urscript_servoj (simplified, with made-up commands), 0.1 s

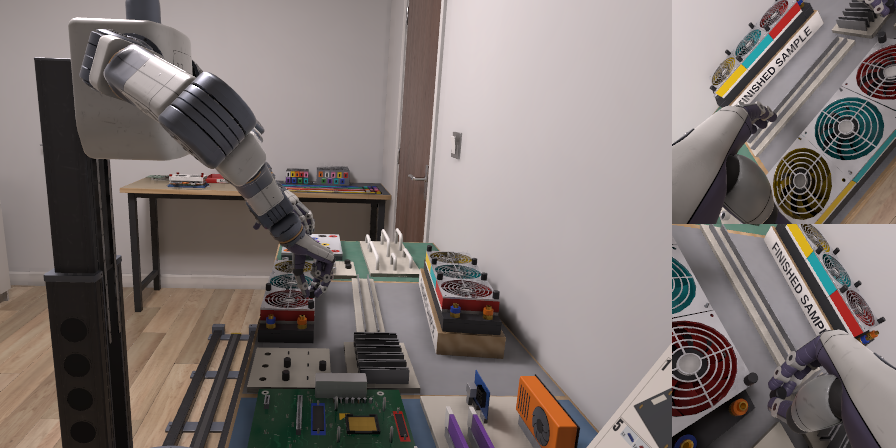R joints 71 51 -118 120 12 -45 78, 421 -146 919, 0 -1 -100, 87 49 0, 5, tips 15 35 125, 24 55 126, 7 57 125, -10 42 56, -22 42 51. L joints 43 60 -90 140 8 -68 73, 340 150 973, 0 0 -100, -94 34 0, 96, tips 15 28 114, 21 -121 115, 4 -122 116, -13 -122 112, -28 -117 92. Torso joints 860. Base. Camera 419 -1158 1299, 5 97 -22, 100 -4 3
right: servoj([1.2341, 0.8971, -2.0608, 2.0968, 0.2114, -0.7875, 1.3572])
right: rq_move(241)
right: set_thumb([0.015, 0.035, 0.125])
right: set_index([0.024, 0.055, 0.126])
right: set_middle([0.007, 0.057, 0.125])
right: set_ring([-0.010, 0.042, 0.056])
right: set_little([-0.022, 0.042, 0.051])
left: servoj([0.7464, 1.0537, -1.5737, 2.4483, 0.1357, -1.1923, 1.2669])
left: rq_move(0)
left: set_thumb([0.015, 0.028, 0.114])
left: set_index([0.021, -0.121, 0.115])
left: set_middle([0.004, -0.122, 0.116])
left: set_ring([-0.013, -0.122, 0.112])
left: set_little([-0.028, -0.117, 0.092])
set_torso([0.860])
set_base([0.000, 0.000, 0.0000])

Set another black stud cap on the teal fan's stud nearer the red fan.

right: servoj([1.2025, 0.7442, -2.0157, 2.0717, 0.2348, -0.9044, 1.4016])
right: rq_move(255)
right: set_thumb([0.016, 0.046, 0.121])
right: set_index([0.022, 0.048, 0.123])
right: set_middle([0.006, 0.052, 0.123])
right: set_ring([-0.011, 0.043, 0.056])
left: servoj([0.7463, 1.0549, -1.5736, 2.4475, 0.1360, -1.1898, 1.2670])
left: set_middle([0.004, -0.122, 0.115])
left: set_ring([-0.012, -0.121, 0.112])
left: set_little([-0.028, -0.119, 0.092])
set_base([0.000, 0.000, -0.0001])
